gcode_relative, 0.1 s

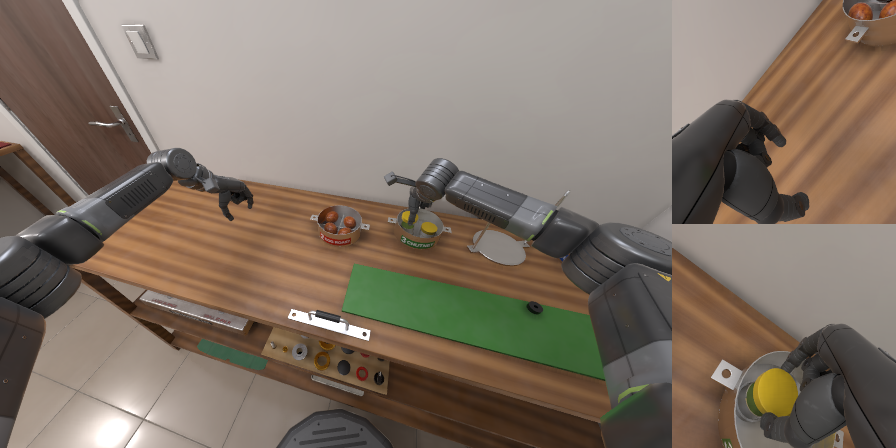R 625 -304 77, 0 0 -100, 93 -35 0, 30, tips 15 16 124, 15 77 125, 6 45 65, -10 42 57, -22 41 52. L 671 227 98, 0 0 -100, -76 65 0, 35, tips 15 -12 124, 15 -81 125, 6 -43 74, -10 -40 66, -21 -39 60. Base. Head -6 39. Camera 111 -9 540, 73 -8 -68, -10 -99 1

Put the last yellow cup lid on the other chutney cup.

T1 G91 G1 X-1.7 Y0.7 Z-6.4 A-2.3 B-3.2 C0.5 S15.0
